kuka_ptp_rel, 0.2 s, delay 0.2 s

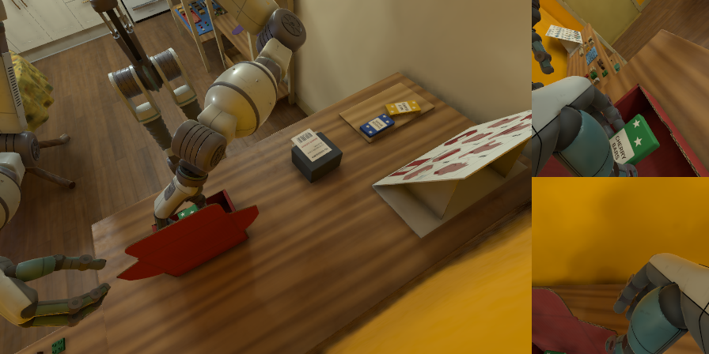R joints 24 31 0 101 63 -67 26, 689 -269 217, 3 71 -70, 100 -6 -1, 34, tips 21 31 153, 30 85 154, 5 85 155. L joints 55 26 -62 95 67 -62 -43, 622 -80 108, 19 -1 -98, 5 100 0, 51, tips 22 -23 153, 30 -95 154, 6 -93 155. Torso joints 560. Base. Camera 952 35 688, -49 18 -85, 50 86 -11

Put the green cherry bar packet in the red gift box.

R: PTP_REL {A1 0.06, A2 -0.01, A3 -0.02, A4 -0.08, A5 0.02, A6 0.00, A7 -0.03}
L: PTP_REL {A1 0.03, A2 -0.06, A3 -0.01, A4 -0.17, A5 0.17, A6 0.01, A7 -0.28}
L: GRIP(36.0)
